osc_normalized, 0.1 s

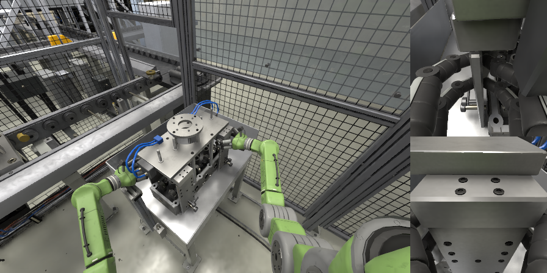R 751 -217 200, 72 65 -22, 68 -74 3, 64, tips 18 -43 146, 18 37 144, -18 37 144, -18 -39 144. L 645 156 179, 66 -68 -32, -73 -68 -7, 4, tips 17 9 146, 18 -12 146, -18 -9 145, -18 11 147. Base. Head -11 42. Camera 137 -17 795, 72 -14 -68, -18 -98 0

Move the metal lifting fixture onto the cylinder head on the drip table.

[-0.009, -0.003, -0.049, 0.012, 0.022, -0.006, 0.22, 0.000, 0.000, 0.000, 0.000, 0.000, 0.000, 0.000, 0.000, 0.000, 0.000, 0.000, 0.000, -0.009, 0.004, -0.039, -0.012, 0.012, 0.004, 1.00, 0.000, 0.000, 0.000, 0.000, 0.000, 0.000, 0.000, 0.000, 0.000, 0.000, 0.000, 0.000, 0.000, 0.000, 0.000, 0.000, 0.000]
